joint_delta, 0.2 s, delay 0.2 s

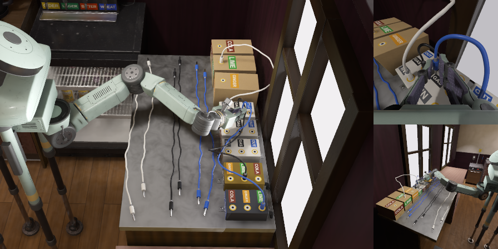R joints -38 107 90 86 139 94 -91, 941 98 123, 64 65 -41, 71 -70 -1, 14. Torso joints 608. Base. Camera 693 -1164 1433, 2 67 -74, 100 0 3

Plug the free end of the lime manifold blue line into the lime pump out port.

R508485512397515416552486 B500500500
